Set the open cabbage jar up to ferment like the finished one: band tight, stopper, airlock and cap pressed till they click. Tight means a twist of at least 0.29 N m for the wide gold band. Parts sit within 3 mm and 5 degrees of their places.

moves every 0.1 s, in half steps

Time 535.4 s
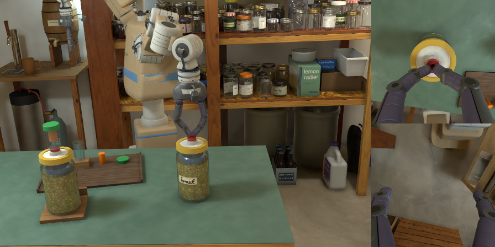C521 R365594771500600500520500402126t500426646i500574647e400522816 L503617542500600500402500478000t500507646i500490647e484550599

Li500505500
L502498503i500503500
L501508502t500495498i500506497
L501518502i500506497
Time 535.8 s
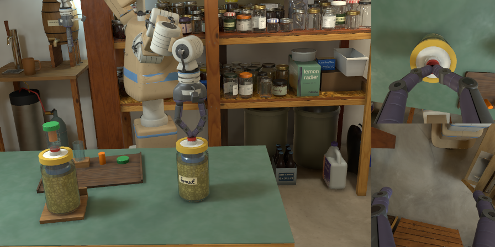C521 R365594771500600500520500402126t500426646i500574647e400522816 L503618541500600500402500478000t500506647i500492647e484550599

L501522502503500501500t500494498i500508497
L501528502t500492496i500512495e496528486
L501534502t500491496i500514494e500526488
L501538502505500501500e502520492
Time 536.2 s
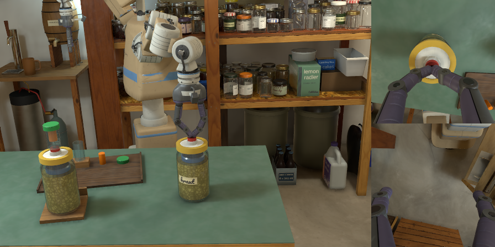C521 R364594771500600500520500402126t500426646i500574647e400522815 L502618541499600499402499478000t500504645i500492646e484552598

L503538501e503518493
Le503516493
L504528502503500501500
L502518503502500499500
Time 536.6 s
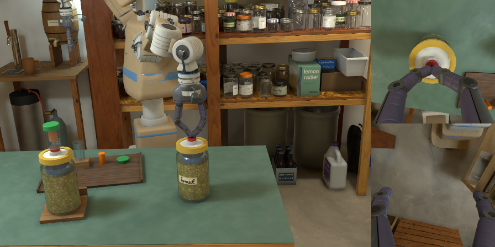C521 R365594771500600500520500402126t500426646i500574647e400522815 L502618541499600499402499478000t500504645i500492646e484552598

L502510503
L503504505
L503504505
L503504505500500500500
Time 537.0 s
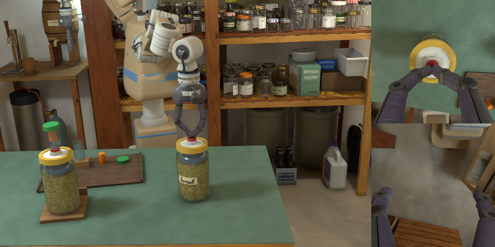C521 R365594771500600500520500402126t500426646i500574647e400522816 L502618541499600500402499478000t500504645i500493646e484551599

hold
hold
L503500505t500492496
L503496505t500501499i500503498
L502494503t500518501i500486500
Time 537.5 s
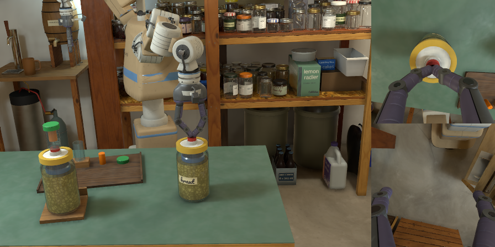C521 R365594771500600500520500402126t500426646i500574647e400522816 L503618542499600500402499478000t500505646i500493646e485550599

L500490504t500525501i500474501
L499480505t500526500i500474501
L495472508
L479474515
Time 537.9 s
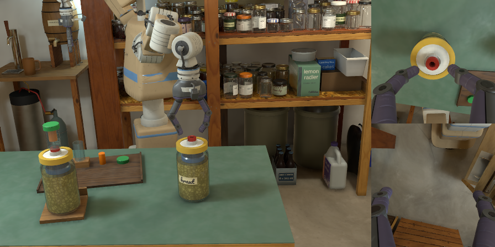C521 R365594771500600500520500402126t500426646i500574647e400522816 L502615542500600500402500478049t500533646i500468647e483548600

L460484526t500502500
L438494540
L422504549e534458540
L414512554e533468539
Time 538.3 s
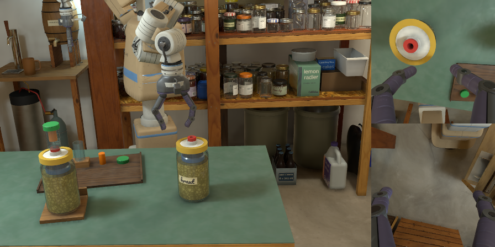C521 R365594771500600500520500402126t500426646i500574647e400522816 L489614549500600500402500478053t500535646i500465647e488539607

L408516557
L404518558
L407520556
L407522556e498502497
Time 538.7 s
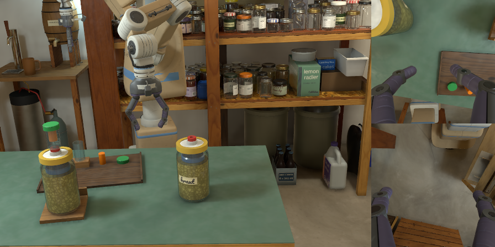C521 R365594771500600500520500402126t500426646i500574647e400522815 L469618561500600499402500478053t500535646i500465647e493538611

L405522559501500502500e484498493
L407520558
L407520558
L407520556
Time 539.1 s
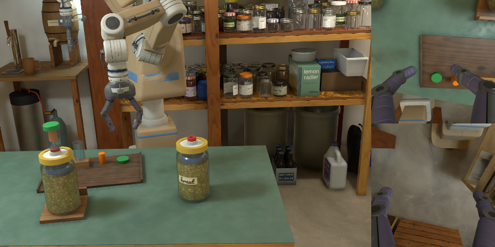C521 R365594771500600500520500402126t500426646i500574647e400522816 L448623574501600499402500478053t500535646i500465647e489538608

L406522557
L404522558
L408520557
L407522556
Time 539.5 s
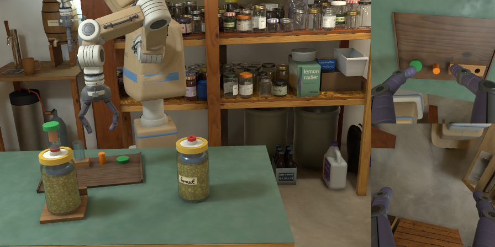C521 R365594771500600500520500402126t500426646i500574647e400522816 L427628586501600499402501478053t500535646i500465647e476540603

L407524556
L421526547
L437530538
L460530526503500501500
